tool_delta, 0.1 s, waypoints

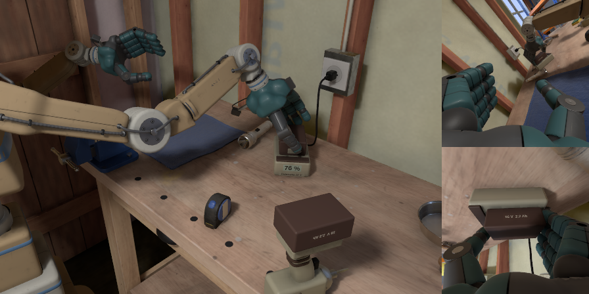R 207 523 988, 57 82 0, 10 -7 99, 107, tips 0 -68 180, 43 64 183, 14 64 183, -14 64 183, -43 64 183. L -237 388 1247, 96 0 -27, -21 65 -73, 93, tips 0 61 181, 43 -57 184, 14 -57 184, -14 -57 184, -43 -57 184. Camera 621, 0 50 87, 100 1 0

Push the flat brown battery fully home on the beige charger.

R501499500499502499499t500500500i500501500m500501500r500501500l500501500 L500500501499499501499i500500500m500500500r500500500l500500500
